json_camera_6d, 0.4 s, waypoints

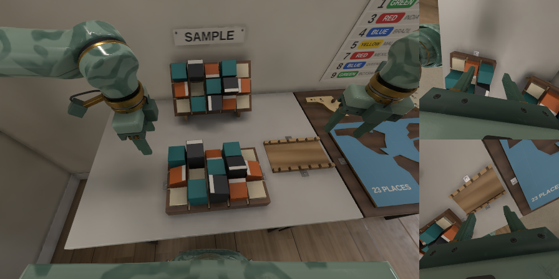R 354 -26 443, 0 57 82, 96 22 -15, 62. L -154 -3 420, 1 57 82, -9 -82 57, 62. Base. Camera 529, 0 -57 -82
{"right": {"position": [0.354, -0.026, 0.443], "rotation": [0.264, -0.793, 0.550, 0.965, 0.216, -0.151], "gripper": 0.062}, "left": {"position": [-0.154, -0.003, 0.420], "rotation": [-0.995, 0.082, -0.047, -0.095, -0.817, 0.568], "gripper": 0.062}, "base": [0.000, 0.000, 0.000]}

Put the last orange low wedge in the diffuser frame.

{"right": {"position": [0.354, -0.025, 0.443], "rotation": [0.264, -0.793, 0.549, 0.965, 0.215, -0.152], "gripper": 0.062}, "left": {"position": [-0.224, -0.005, 0.429], "rotation": [-0.995, 0.077, -0.056, -0.095, -0.816, 0.570], "gripper": 0.062}, "base": [0.000, 0.000, 0.000]}
